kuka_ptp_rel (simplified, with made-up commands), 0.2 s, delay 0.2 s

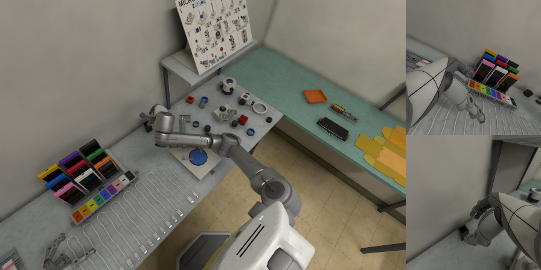R joints 50 32 -36 101 11 -99 109, 768 -197 161, 47 26 -84, 55 -83 5, 50, tips 13 17 134, 26 84 136, 7 84 135, -11 43 71. L joints -23 81 -5 136 8 -19 134, 499 335 149, 39 -78 -50, -90 -44 0, 104, tips 9 10 133, 26 -112 135, 7 -113 135, -11 -44 71. Torso joints 683. Base. Camera 168 115 995, 35 -43 -83, -71 -70 7

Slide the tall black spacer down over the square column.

R: PTP_REL {A1 -0.30, A2 -3.39, A3 -1.03, A4 -3.66, A5 -5.09, A6 -2.22, A7 6.46}
R: GRIP(51.0)
L: PTP_REL {A1 0.02, A2 0.01, A3 -0.02, A4 0.03, A5 -0.01, A6 -0.05, A7 0.01}
